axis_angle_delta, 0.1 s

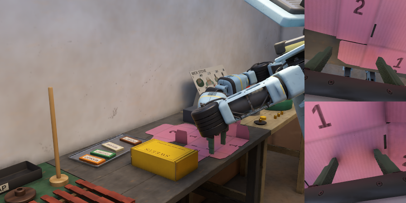R 498 -46 15, 0 0 -100, -1 -100 0, 82. L 389 135 40, 0 -6 -100, -2 -100 6, 100. Base. Camera -174 1370 572, 58 -78 -24, -81 -59 -2

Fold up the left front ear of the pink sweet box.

right position: 0.0 0.0 -1.6; rotation: -0.30 0.87 0.39 0.3; gripper: 8.2
left position: -0.3 -0.1 -2.6; rotation: -0.14 0.99 -0.06 0.3
